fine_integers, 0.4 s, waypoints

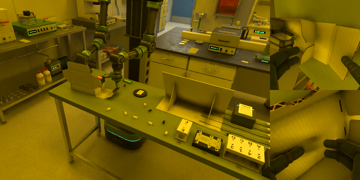R 505 -88 866, 9 41 -91, 18 89 42, 37, tips 0 -29 130, 12 25 130, -12 25 131. L 474 81 930, 10 -60 -79, -12 79 -61, 88, tips 0 65 139, 12 -40 142, -12 -40 142. Base. Camera 1393 810 1608, -75 -41 -52, -50 87 4
50493,-8826,86608,3105,30018,6629,3696,0,-2939,12953,1152,2459,13049,-1151,2476,13083,47437,8113,92964,-2200,29105,-9835,8761,0,6486,13885,1152,-3975,14159,-1151,-3995,14168,0,0,0

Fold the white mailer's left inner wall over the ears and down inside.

50605,-9085,85966,3096,29960,6821,5509,0,-4687,13585,1152,2505,13041,-1152,2487,13075,47570,8080,93135,-2202,29040,-10007,8169,0,5684,13885,1151,-3983,14089,-1152,-3926,14132,59,-47,-6
